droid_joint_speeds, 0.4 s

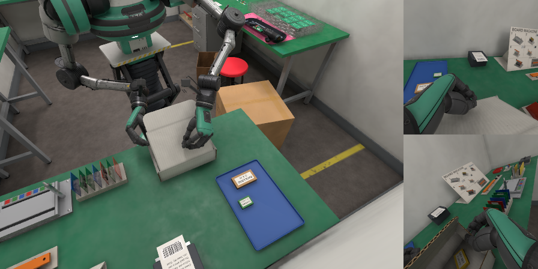R joints -15 19 -32 120 -58 -72 147, 419 -180 119, 86 14 -49, 17 -99 1, 0, tips 17 41 123, 20 56 125, 4 55 125, -12 50 121, -28 54 109. L joints 61 27 -81 85 57 -31 68, 527 -85 141, -15 -66 -74, -99 16 6, 0, tips 15 -41 125, 21 -52 126, 4 -52 125, -13 -51 122, -28 -53 110. Torso joints 352. Base. Camera 903 -268 692, -53 35 -77, 58 81 -3

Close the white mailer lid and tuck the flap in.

[0.00, 0.00, 0.00, 0.00, 0.00, 0.00, 0.00, 1.00, 0.000, 0.000, 0.000, 0.000, 0.000, 0.000, 0.000, 0.000, 0.000, 0.000, 0.000, 0.000, 0.000, 0.000, 0.000, 0.00, -0.02, 0.00, -0.02, -0.01, 0.00, 0.00, 1.00, 0.001, -0.004, -0.002, 0.000, 0.002, 0.000, 0.001, 0.008, -0.003, 0.000, 0.000, 0.000, 0.000, 0.000, 0.000, 0.000, 0.000, 0.000, 0.000]
